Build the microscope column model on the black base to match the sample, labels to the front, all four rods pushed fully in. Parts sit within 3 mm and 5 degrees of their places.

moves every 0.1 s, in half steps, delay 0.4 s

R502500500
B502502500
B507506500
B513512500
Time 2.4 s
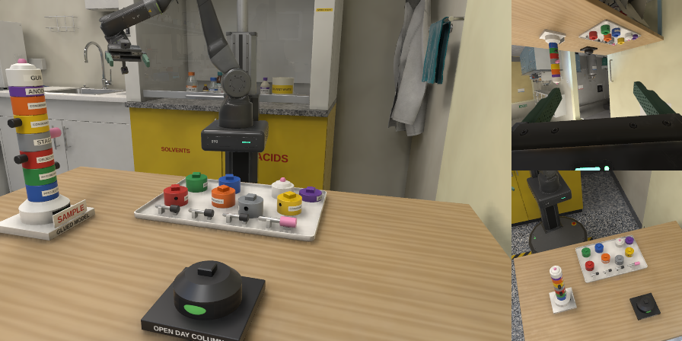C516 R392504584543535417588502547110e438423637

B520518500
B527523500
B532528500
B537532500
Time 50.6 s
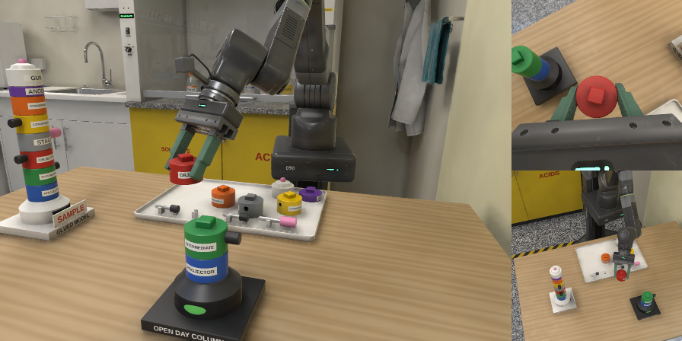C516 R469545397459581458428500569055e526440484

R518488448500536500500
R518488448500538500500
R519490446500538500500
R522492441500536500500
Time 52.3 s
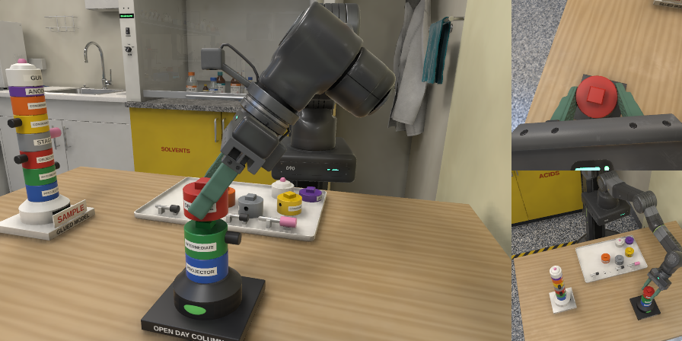C516 R482543360441581498495500600055e538485449

R502496502
hold
R502498502
R502502502
R502506502498498502500
R500510502
R500512502500500500500
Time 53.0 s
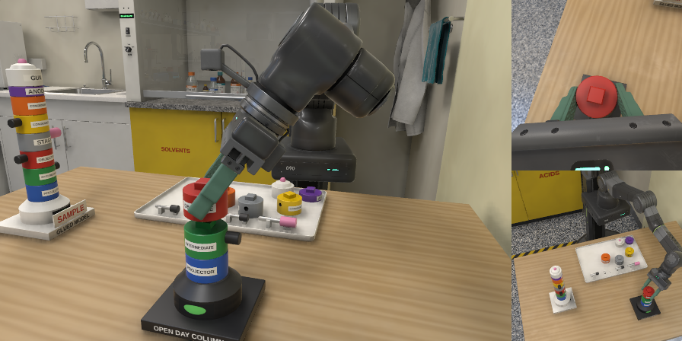C516 R481544360441581498495500600055e538484450

R500516502
R502512502
R501504504
hold
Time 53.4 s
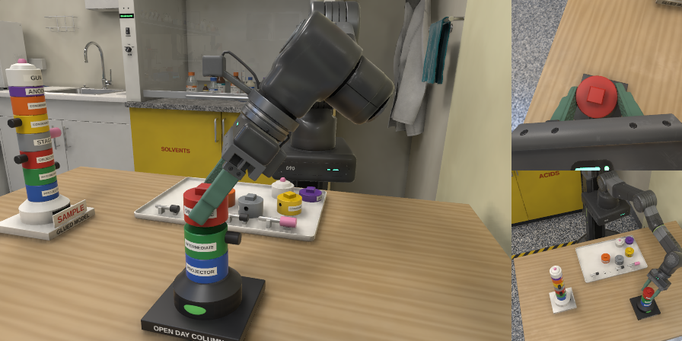C516 R481546360441580496494500600055e538484450

hold
hold
R500500502500500500513
hold
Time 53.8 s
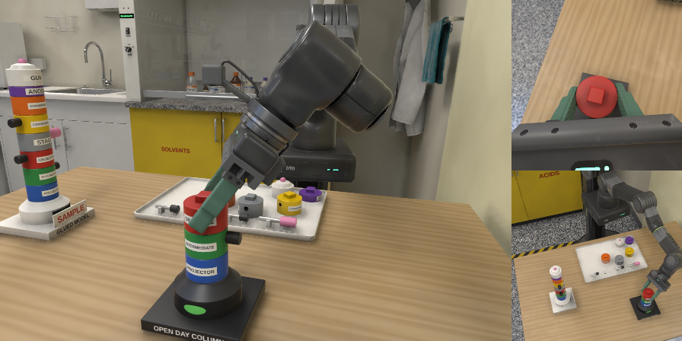C516 R481548360441581497495500600055e538485449

hold
hold
hold
hold
R504482503
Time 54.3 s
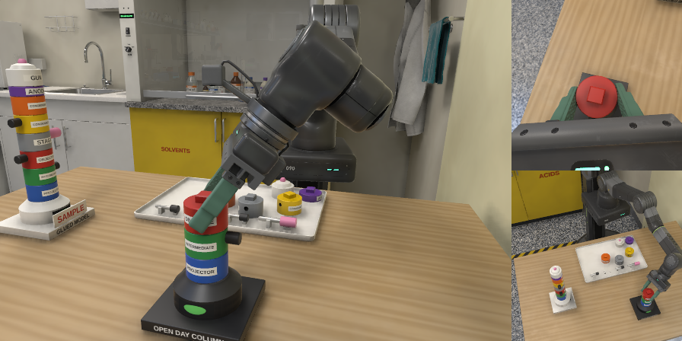C516 R481548360441581497495500600055e538485449

R510456504
R516442503
R518444503
R514460504
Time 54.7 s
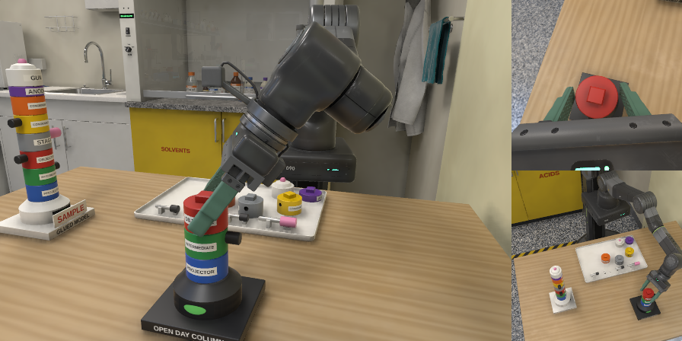C516 R481548360441581497495500600068e538485449

R506480503
hold
hold
hold
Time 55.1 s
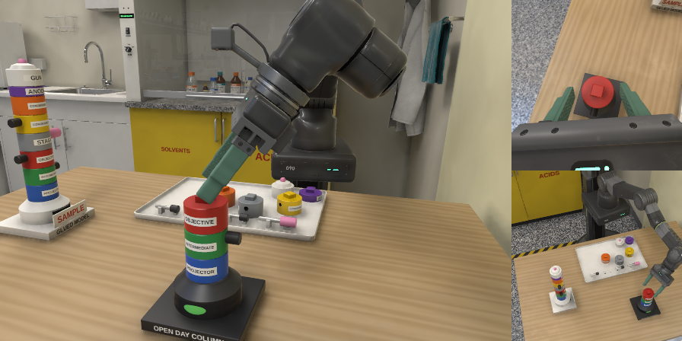C516 R485537360441581497495500600068e539482451

R493496531498502498460
R484494562496504497460
R478498588495506493460
R478514598494510489460
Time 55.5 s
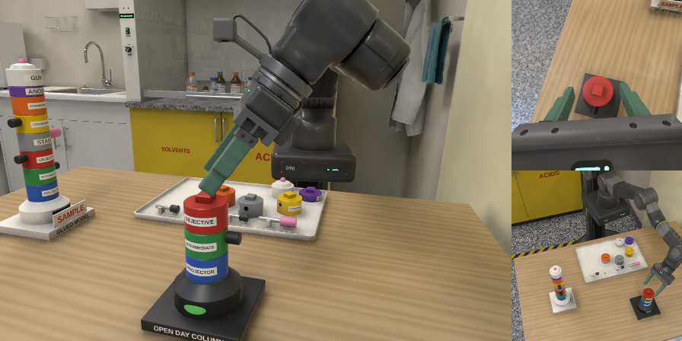C516 R485536360441581497495500600068e540481451

R476520601494512489478
R476524601494510489500
R476526601492510489500
R476528599492512489500
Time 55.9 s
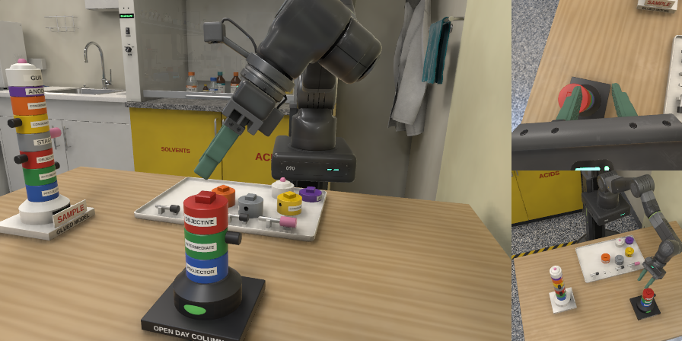C516 R481536374444583497498503600034e538465459

R474530597494512489500
R474532597494510489500
R475534595492510489500
R475538593491510491500
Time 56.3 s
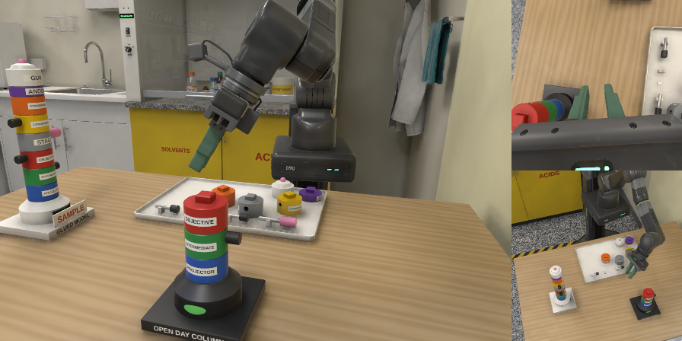C516 R475542396451587496507509599023e533449473

R473542591491510491500
R472548589491510491500
R473556581491508491500
R473562569491508492500
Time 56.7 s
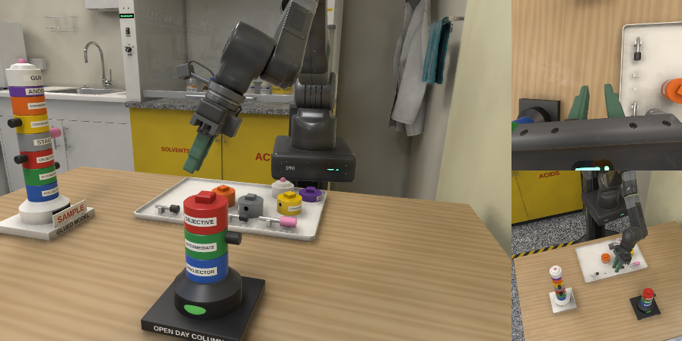C516 R469550417458590494516514598023e528440483

R477562545495506495500
R483556519
R493532505
R499508504
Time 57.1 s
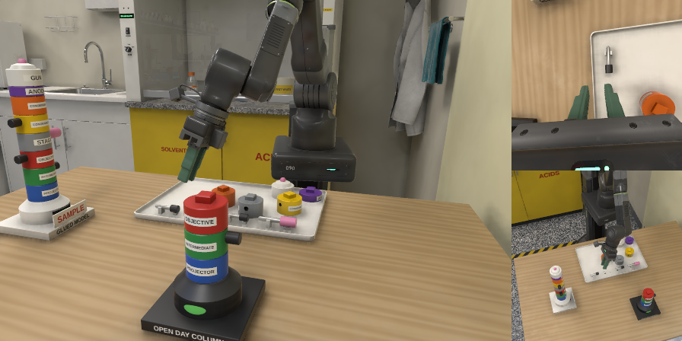C516 R463561435464593490524519595023e521437489

R502496502
hold
hold
hold
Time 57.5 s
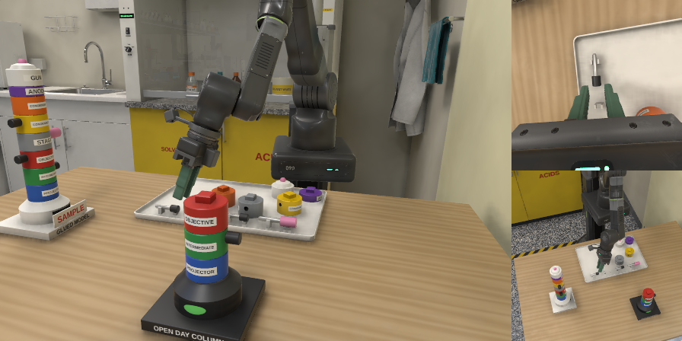C516 R460571439465593490526520594023e515442485

hold
R502498500
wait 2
R494518499498500500500
R488536498
R486536498
R490524498
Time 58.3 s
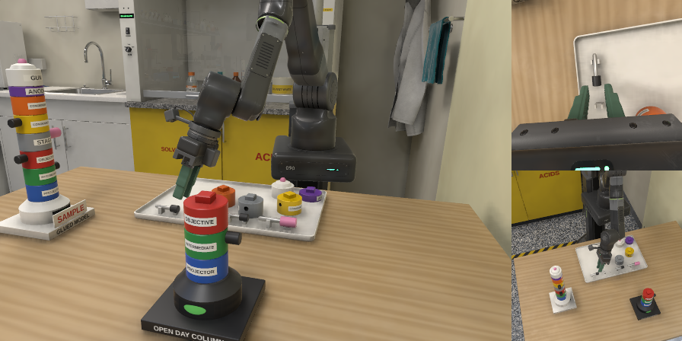C516 R460571439465593490526520594023e515442485

R498512502
hold
hold
hold
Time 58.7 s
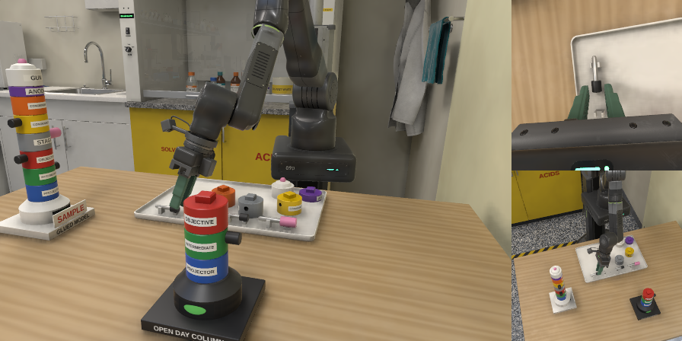C516 R457577438465593489526521594023e512446482

R500498500500500502477
hold
R502500502500500500500
hold
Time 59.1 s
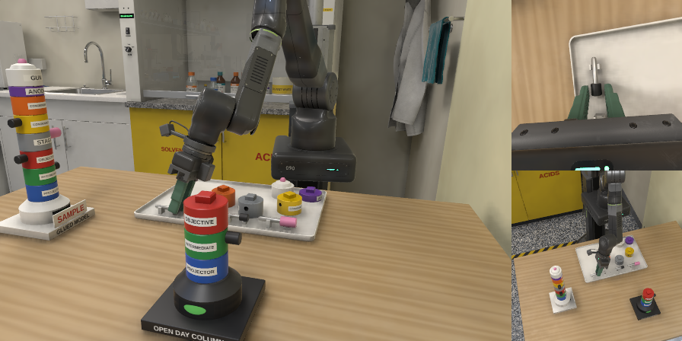C516 R457579438465593489526521594023e511448481

hold
hold
R502496502
R504484503
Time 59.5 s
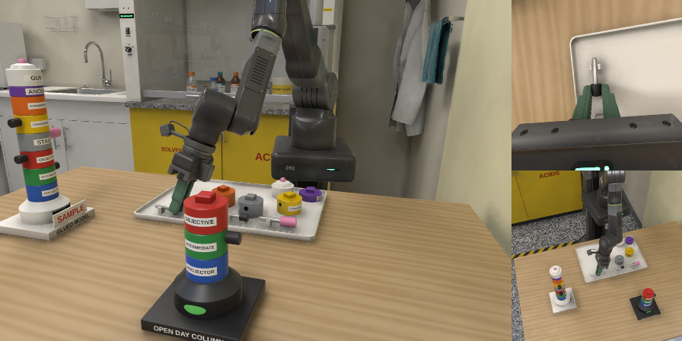C516 R457579438465593489526521594014e511448481

R504468501
R503454494504490503500
R502450488507478505500
R501458484509472506500
R499468482511468508500
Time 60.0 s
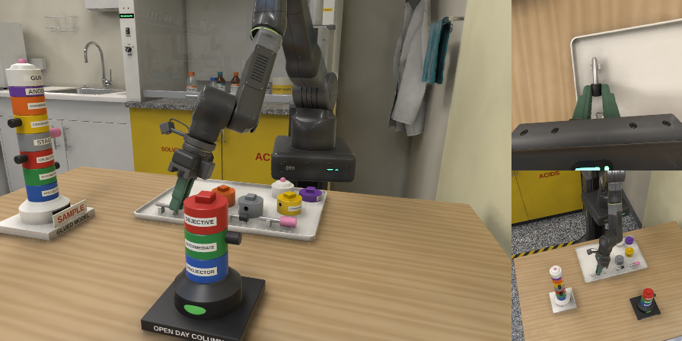C516 R457577438465593489526521594014e511447482

R499474480511466508500
R499476480509466509500
R499478480509466509500
R499480480509464509500
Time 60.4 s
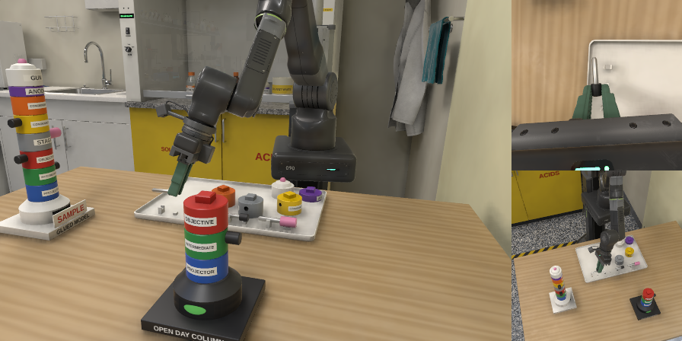C516 R457568435464592488509516598014e515442486

R498482477508464511500
R498482475506466511500
R498482473504466511500
R500482476504464511500
